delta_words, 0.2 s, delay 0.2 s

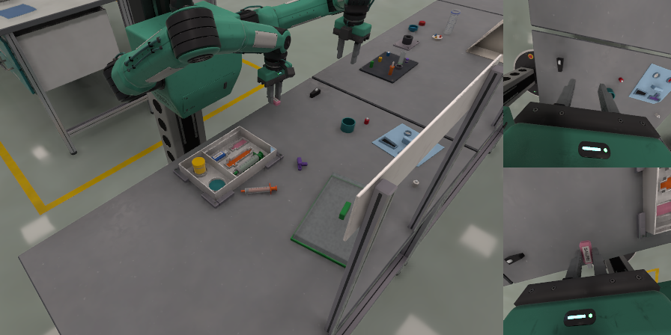R 60 659 987, 0 100 0, -80 0 -60, 21. L 312 563 1081, 0 100 0, 70 0 -71, 46. Base. Camera 749, -2 71 70, 100 3 0

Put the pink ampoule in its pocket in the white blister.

R left 33 near 39 ccw 27 tipleft 1 close 3 L right 0 tipaway 0 B500500500
